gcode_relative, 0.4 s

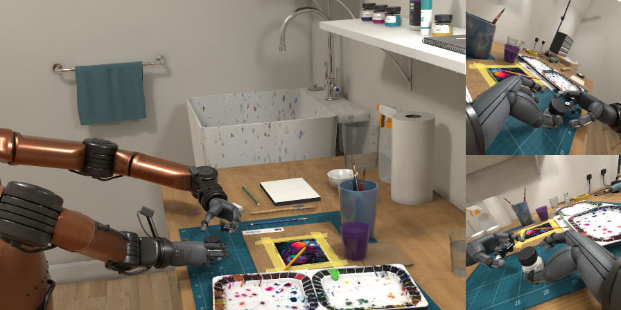R 566 -117 42, 49 78 -38, 85 -53 0, 58, tips 13 4 105, 20 75 105, 5 75 105, -9 34 56. L 597 -64 62, -47 -83 -29, -87 49 1, 37, tips 13 -5 104, 13 -74 106, 5 -37 62, -8 -34 56. Camera 435 -1484 656, 14 95 -28, 99 -16 -6

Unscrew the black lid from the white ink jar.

T1 G91 G1 X13.6 Y22.7 Z-14.4 A0.0 B0.0 C0.0 S58.3
T2 G91 G1 X-14.6 Y-26.1 Z-13.1 A0.0 B0.0 C0.0 S37.6
